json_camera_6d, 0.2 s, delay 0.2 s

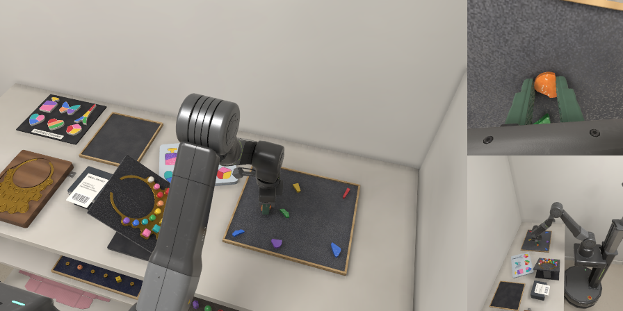R 99 157 1301, 1 68 73, 8 -73 68, 24. Base. Camera 1084, -2 -68 -73
{"arm": {"position": [0.099, 0.157, 1.301], "rotation": [-0.997, -0.047, 0.060, 0.075, -0.729, 0.680], "gripper": 0.024}, "base": [0.000, 0.000, 0.000]}

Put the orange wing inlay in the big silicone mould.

{"arm": {"position": [0.084, 0.129, 1.290], "rotation": [-0.998, -0.036, 0.060, 0.067, -0.727, 0.683], "gripper": 0.020}, "base": [0.000, 0.000, 0.000]}
